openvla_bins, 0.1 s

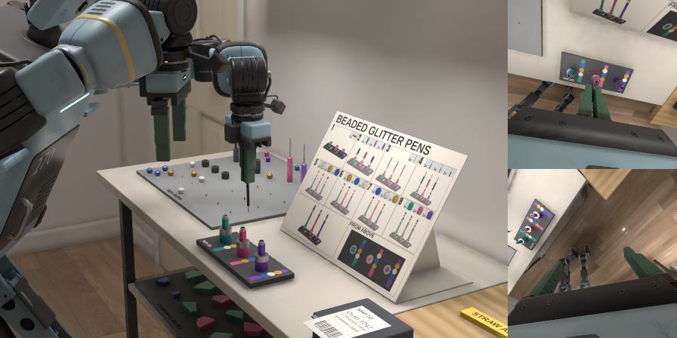R -131 -42 1219, 0 95 30, -11 30 -95, 110. L -12 14 1557, 0 96 30, 48 26 -84, 4. Base. Camera 1454, 0 -96 -30

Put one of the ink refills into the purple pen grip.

128 128 128 128 128 128 255 134 133 110 128 128 128 0 128 128 128
